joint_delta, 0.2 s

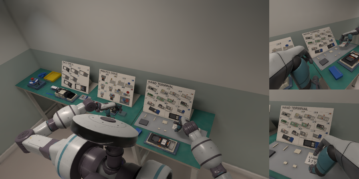R joints 56 43 -44 114 39 -60 62, 700 -85 80, 1 47 -88, 100 -1 1, 22, tips 22 29 153, 22 87 155, 9 55 78. L joints -3 74 19 124 85 -43 14, 555 364 175, 3 -40 -92, -96 25 -14, 33, tips 23 -21 137, 24 -95 139, 9 -54 93. Torso joints 475. Base. Camera -170 -356 1259, 63 44 -64, 47 -87 -13

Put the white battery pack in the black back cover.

R483483489559451453551485t501509499i501491498m500500500 L500500501501500499501499t500500500i500500500m500500500 B500500500
